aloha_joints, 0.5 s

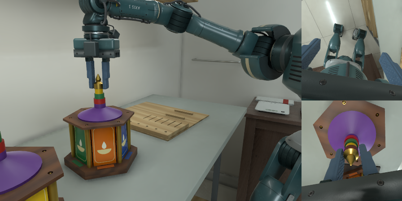R joints 117 34 -121 55 -64 91 144, 587 -331 232, 0 0 -100, -77 63 0, 28. L joints 154 11 -112 77 -29 101 -121, 352 26 451, 0 0 -100, 0 -100 0, 110. Torso joints 376. Base. Camera 749 263 345, -46 -85 -26, -88 48 1
[2.685, 0.193, -1.961, 1.340, -0.503, 1.764, -2.115, 1.00, 2.044, 0.595, -2.111, 0.952, -1.113, 1.593, 2.513, 0.26, 0.376, 0.000, 0.000, 0.000]

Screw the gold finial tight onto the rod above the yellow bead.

[2.685, 0.194, -1.962, 1.341, -0.504, 1.764, -2.115, 1.00, 2.036, 0.589, -2.102, 0.938, -1.119, 1.604, 2.428, 0.20, 0.376, 0.000, 0.000, 0.000]
